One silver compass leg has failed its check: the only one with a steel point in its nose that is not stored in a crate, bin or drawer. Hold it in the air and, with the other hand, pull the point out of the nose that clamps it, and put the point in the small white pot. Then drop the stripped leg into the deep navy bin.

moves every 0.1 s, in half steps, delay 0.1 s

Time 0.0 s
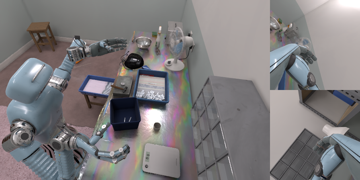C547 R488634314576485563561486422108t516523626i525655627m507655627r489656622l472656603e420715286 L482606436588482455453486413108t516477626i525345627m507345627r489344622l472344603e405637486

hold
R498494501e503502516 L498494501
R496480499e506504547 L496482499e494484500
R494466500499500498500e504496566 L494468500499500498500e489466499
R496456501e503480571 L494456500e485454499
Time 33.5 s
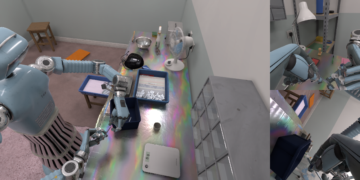C547 R466687342590525537459513590000t518576626i518593627m506565580r490565557l478563551e385645251 L478673347445579475452495588000t518427628i517395628m506431581r491437572l480439562e444657450

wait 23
Rt497506498m501499496
hold
hold
Rt497508497
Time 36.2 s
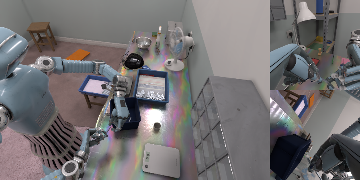C547 R466687342590525537459513590000t518576626i518593627m506565580r490565557l478563551e385645251 L478673347445579475452495588000t518427628i517395628m506431581r491437572l480439562e444657450

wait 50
L499500503
hold
L499500503
hold
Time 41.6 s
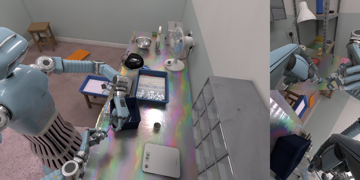C547 R466687342590525537459513590000t518576626i518593627m506565580r490565557l478563551e385645251 L478673347445579475452495588000t518427628i517395628m506431581r491437572l480439562e444658450

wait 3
Li500505500
L498500501
hold
Li501506500
hold
Lt499503501i501506500
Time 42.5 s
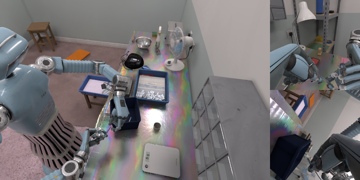C547 R466687342590525537459513590000t518576626i518593627m506565580r490565557l478563551e385645251 L477674347445579475452495588000t518427628i517397628m506431581r491437572l480439562e444658451

Li501506500
Li501506500
Lt499498499i500502499
Lt500496498i500502499m500501497r499500497l500500498
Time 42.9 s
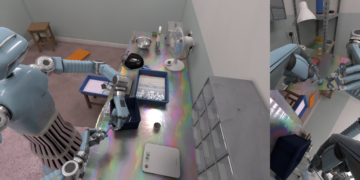C547 R466687342590525537459513590000t518576626i518593627m506565580r490565557l478563551e385645251 L477674347445579475452495588000t517430629i518404628m506430581r491437572l480439562e444658451

Lm500501496r500501496l500500497
Lt500498498l501500497
Lt499497499i501503500m500501496r500500496l501500497
Lm499501496
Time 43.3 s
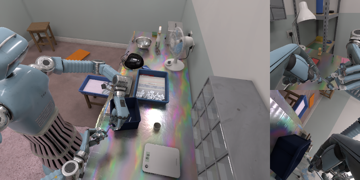C547 R466687342590525537459513590000t518576626i518593627m506565580r490565557l478563551e385645251 L477674347445579475452495588000t518426627i519405627m506431579r491438569l479439559e444658451

Lm499500496r499499497l500500498
Lt499497499i500503499m500501497
Lt500496499i500505499m501501496r499499497l500500498
Lm501500496r500500496l501500497
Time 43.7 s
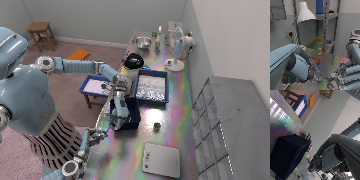C547 R466687342590525537459513590000t518576626i518593627m506565580r490565557l478563551e385645251 L477674347445579475452495588000t517424626i519407627m506431575r491438566l479439557e444658451

Lm501500496
Lt500496499m501500496r500500496l501499497
Lm501500496l500499497
Lr499499497
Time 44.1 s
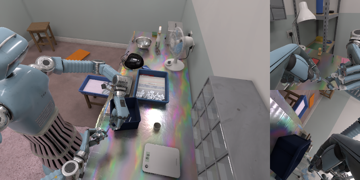C547 R466687342589525537459513590000t518576626i518593627m506565580r490565557l478563551e385645251 L477673347445579475452495588000t517424626i519409627m507430572r491438561l479438553e444658451

Lm500500496
Lr499498498l500500499
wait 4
Lt499495498i500504498m500502498r500499499
Li500505498
L501498502
